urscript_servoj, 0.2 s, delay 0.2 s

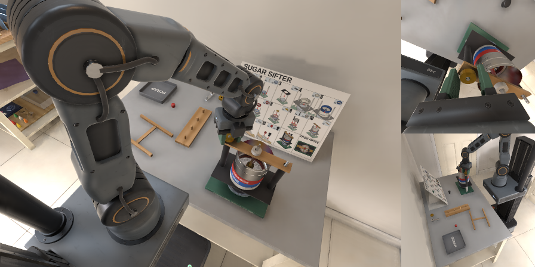R joints 27 0 128 0 51 -65, 349 -146 258, 1 0 -100, 62 -78 1, 38. Torso joints 509. Base. Camera -36 -217 741, 57 25 -78, 45 -89 5
servoj([0.4676, -0.0018, 2.2407, 0.0016, 0.8945, -1.1400])
rq_move(152)
set_torso([0.509])
set_base([0.000, 0.000, 0.0000])

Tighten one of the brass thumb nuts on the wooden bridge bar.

servoj([0.4700, -0.0027, 2.2408, 0.0041, 0.8949, -2.0755])
set_base([0.000, 0.000, -0.0005])
